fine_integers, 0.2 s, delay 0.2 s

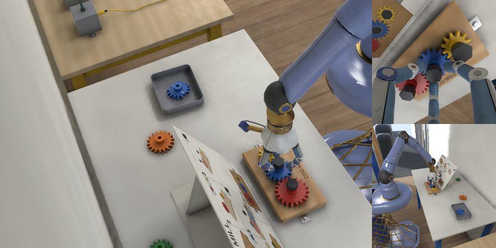R 430 245 70, 0 0 -100, -88 -48 -1, 37, tips 0 -26 146, 23 14 146, -23 13 147. Base. Camera 671 1060 1300, -2 -63 -78, -98 17 -11
42961,24460,7021,-26995,15958,-22,3714,0,-2627,14611,2269,1394,14640,-2345,1301,14676,0,0,0

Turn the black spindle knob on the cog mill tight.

43017,24417,7484,-31027,4739,-101,3778,0,-2565,14602,2439,1294,14697,-2360,1289,14672,9,-9,0
